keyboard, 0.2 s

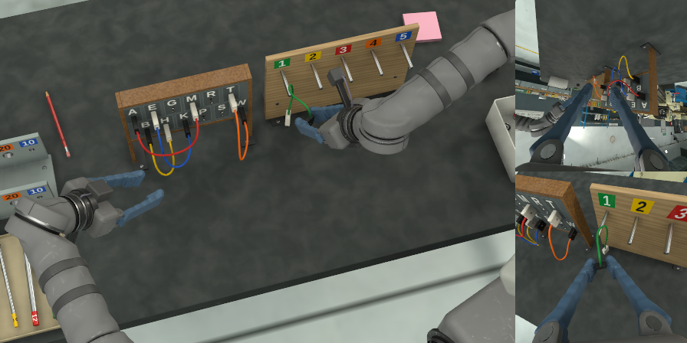R 106 1420 839, -44 75 49, 74 0 67, 21. L -196 1382 674, 57 62 54, -69 0 72, 36. Camera 1585, 0 89 46, 100 0 0

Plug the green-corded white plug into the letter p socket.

R> a6 r24 s12 q7 x20
